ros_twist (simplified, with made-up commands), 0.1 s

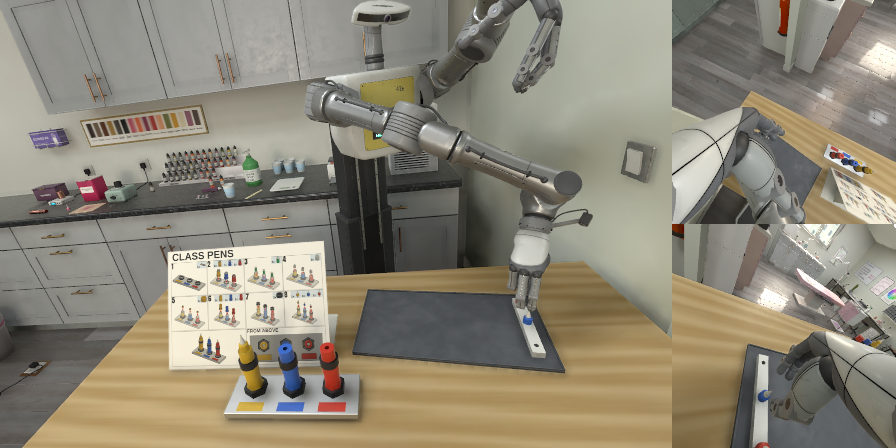R 736 -90 90, -1 0 -100, 40 -92 0, 37, tips 14 24 134, 26 77 135, 7 77 135, -11 43 72. L 693 -202 586, -43 -54 -73, -79 -17 59, 104, tips 9 10 133, 25 -112 135, 6 -113 135, -11 -113 131. Base. Camera 1109 -708 593, -83 38 -40, 46 88 -12

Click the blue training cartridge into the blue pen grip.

right_twist: {linear: {x: 0.002, y: 0.010, z: -0.009}, angular: {x: 0.02, y: 0.03, z: 0.06}}
right_gripper: {position: 0.037}
right_thumb: {thumb_x: 0.000, thumb_y: 0.000, thumb_z: 0.000}
right_index: {index_x: 0.000, index_y: 0.000, index_z: 0.000}
right_middle: {middle_x: 0.000, middle_y: 0.000, middle_z: 0.000}
right_ring: {ring_x: 0.000, ring_y: 0.000, ring_z: 0.000}
left_twist: {linear: {x: 0.000, y: 0.000, z: 0.000}, angular: {x: 0.00, y: 0.00, z: 0.00}}
left_gripper: {position: 0.104}
left_thumb: {thumb_x: 0.000, thumb_y: 0.000, thumb_z: 0.000}
left_index: {index_x: 0.000, index_y: 0.000, index_z: 0.000}
left_middle: {middle_x: 0.000, middle_y: 0.000, middle_z: 0.000}
left_ring: {ring_x: 0.000, ring_y: 0.000, ring_z: 0.000}
cmd_vel: {linear: {x: 0.000, y: 0.000}, angular: {z: 0.00}}
